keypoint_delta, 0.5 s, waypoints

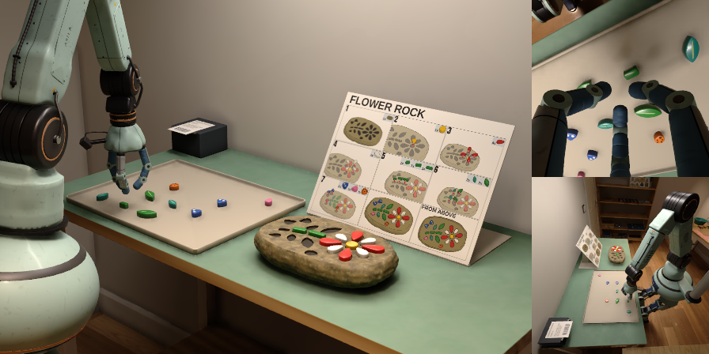R -325 686 1794, 1 100 -1, 10 1 99, 23, tips 0 -20 147, 17 10 147, -17 10 147. Base. Camera 753, 0 35 94, 100 0 0

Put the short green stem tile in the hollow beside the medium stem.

R484519512498501501498500501t500499499i500500500m500500500 B500500500
